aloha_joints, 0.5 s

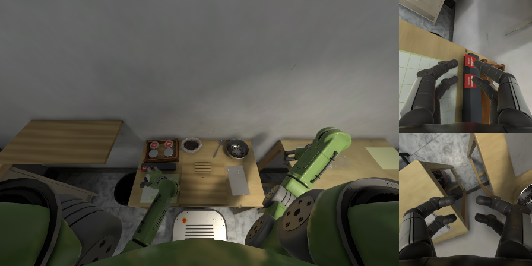R joints 46 -9 54 69 117 152 6, 367 -493 189, 0 0 -100, 43 90 0, 34, tips 18 -25 131, 18 25 131, -18 25 130, -18 -25 130. L joints -21 -40 25 94 99 85 26, 359 303 65, 46 67 -59, 79 -1 61, 28, tips 18 22 146, 18 -22 147, -18 -22 147, -18 22 147. Torso joints 772. Base. Head 0 55. Camera 103 -1 858, 57 0 -82, 0 -100 0
[-0.361, -0.707, 0.442, 1.636, 1.736, 1.492, 0.452, 0.22, 0.018, 0.022, 0.146, 0.018, -0.022, 0.147, -0.018, -0.022, 0.147, -0.018, 0.022, 0.147, 0.804, -0.153, 0.935, 1.212, 2.042, 2.648, 0.110, 0.27, 0.018, -0.025, 0.131, 0.018, 0.025, 0.131, -0.018, 0.025, 0.130, -0.018, -0.025, 0.130, 0.772, 0.000, 0.000, 0.000, -0.002, 0.959]

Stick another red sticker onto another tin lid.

[-0.320, -0.616, 0.414, 1.545, 1.751, 1.429, 0.476, 0.22, 0.018, 0.022, 0.146, 0.018, -0.022, 0.147, -0.018, -0.022, 0.147, -0.018, 0.022, 0.147, 0.804, -0.154, 0.935, 1.213, 2.042, 2.648, 0.110, 0.27, 0.018, -0.025, 0.131, 0.018, 0.025, 0.131, -0.018, 0.025, 0.130, -0.018, -0.026, 0.131, 0.772, 0.000, 0.000, 0.000, -0.003, 0.959]
